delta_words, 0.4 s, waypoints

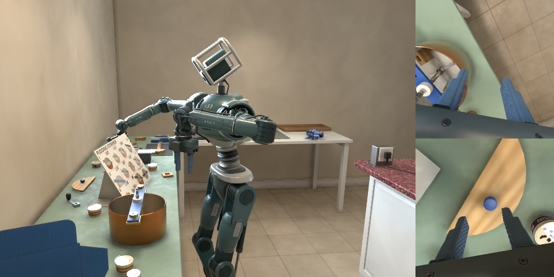R -511 572 1981, 1 100 0, -77 0 64, 49. L -90 398 1241, 0 100 0, 81 0 -58, 49. Base. Camera 654, 0 22 98, 100 -1 0

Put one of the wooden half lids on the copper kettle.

R left 8 down 50 away 5 cw 1 L right 0 B500500500
